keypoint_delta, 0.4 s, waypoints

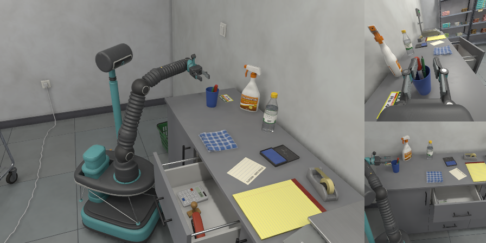R 132 646 1564, 41 2 -91, -91 13 -41, 37. Camera 1675, 0 52 85, 100 0 0

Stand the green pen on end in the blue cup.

R485449510551492523444509477
